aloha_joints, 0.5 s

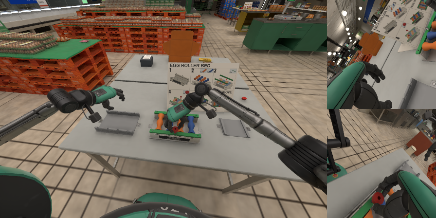R joints 58 29 -62 93 90 -80 -58, 413 -1 101, -1 -1 -100, -37 93 0, 20, tips 15 28 124, 23 64 126, 6 62 125, -10 43 56, -22 41 51. L joints -15 68 11 128 50 -40 3, 476 299 173, 41 7 -91, -80 51 -32, 49, tips 15 -15 124, 24 -78 125, 6 -79 125, -10 -41 66, -21 -39 60. Torso joints 304. Base. Camera 111 11 541, 69 10 -72, 13 -99 -1
[-0.263, 1.193, 0.198, 2.227, 0.879, -0.698, 0.055, 0.51, 0.015, -0.015, 0.124, 0.024, -0.078, 0.125, 0.006, -0.079, 0.125, -0.010, -0.041, 0.066, -0.021, -0.039, 0.060, 1.005, 0.502, -1.075, 1.627, 1.575, -1.396, -1.015, 0.21, 0.015, 0.028, 0.124, 0.023, 0.064, 0.126, 0.006, 0.062, 0.125, -0.010, 0.043, 0.056, -0.022, 0.041, 0.051, 0.304, 0.000, 0.000, 0.000]

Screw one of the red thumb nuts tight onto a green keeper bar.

[-0.264, 1.193, 0.199, 2.226, 0.880, -0.698, 0.055, 0.51, 0.015, -0.015, 0.124, 0.024, -0.077, 0.125, 0.006, -0.079, 0.125, -0.010, -0.041, 0.066, -0.021, -0.039, 0.059, 0.992, 0.499, -1.082, 1.619, 1.560, -1.379, -1.030, 0.06, 0.017, 0.047, 0.119, 0.022, 0.051, 0.122, 0.006, 0.056, 0.123, -0.010, 0.044, 0.056, -0.021, 0.040, 0.052, 0.304, 0.000, 0.000, 0.000]
